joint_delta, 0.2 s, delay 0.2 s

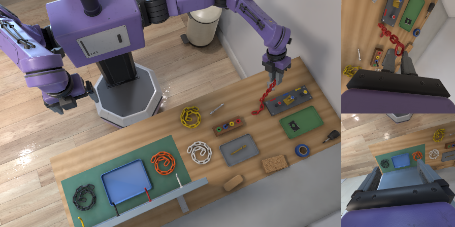R joints 163 5 34 59 40 -140 81, 454 -119 1291, 0 0 -100, 0 100 0, 94. L joints 132 89 68 87 -68 -98 -42, 513 605 1036, 46 15 -88, 82 31 48, 20. Torso joints 677. Camera 770 39 1994, -27 11 -96, 34 94 1

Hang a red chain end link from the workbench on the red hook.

R521587481548443491457500 L575483559516473491628480
